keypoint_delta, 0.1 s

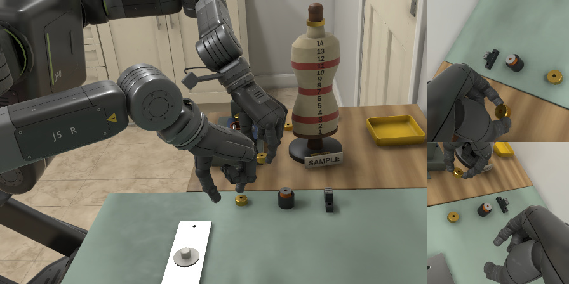R -20 415 599, 0 100 1, 88 0 47, 15, tips 15 26 124, 15 68 126, 7 43 74, -10 40 66, -21 39 60. L 48 466 780, 0 100 1, -72 0 69, 8, tips 16 -30 124, 15 -62 125, 7 -45 62, -10 -42 56, -22 -42 51. Base. Camera 518, -5 48 88, 99 10 0

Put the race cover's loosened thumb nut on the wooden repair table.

R500500500496499498504499502t500500500i500500500m500500500r500500500l500500500 L509513495511501495493500501t501486496i503514496m500500500r500500500l500500500 B500500500
